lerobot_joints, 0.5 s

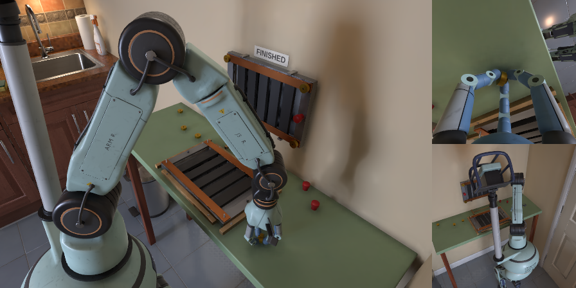R joints 34 17 124 9 32 -158, 307 -222 16, 0 0 -100, -44 90 0, 14, tips 0 -16 147, 12 7 147, -13 8 147. Torso joints 252. Base. Camera -67 -503 677, 50 63 -59, 78 -63 -2
{"j1.pos": 34.1, "j2.pos": 16.9, "j3.pos": 123.8, "j4.pos": 9.1, "j5.pos": 32.1, "j6.pos": -157.6, "grip.pos": 10, "thumb_x.pos": 0.0, "thumb_y.pos": -15.7, "thumb_z.pos": 147.1, "index_x.pos": 11.8, "index_y.pos": 6.7, "index_z.pos": 146.6, "middle_x.pos": -13.2, "middle_y.pos": 8.4, "middle_z.pos": 147.1, "t1.pos": 252.4, "forward.pos": 0.0, "left.pos": 0.0, "turn_left.pos": 0.0}

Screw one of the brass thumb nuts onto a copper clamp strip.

{"j1.pos": 34.1, "j2.pos": 17.0, "j3.pos": 123.8, "j4.pos": 9.1, "j5.pos": 32.1, "j6.pos": -157.6, "grip.pos": 36, "thumb_x.pos": 0.0, "thumb_y.pos": -34.0, "thumb_z.pos": 147.1, "index_x.pos": 28.6, "index_y.pos": 16.7, "index_z.pos": 146.5, "middle_x.pos": -29.7, "middle_y.pos": 17.1, "middle_z.pos": 147.0, "t1.pos": 252.3, "forward.pos": 0.1, "left.pos": 0.0, "turn_left.pos": 0.0}
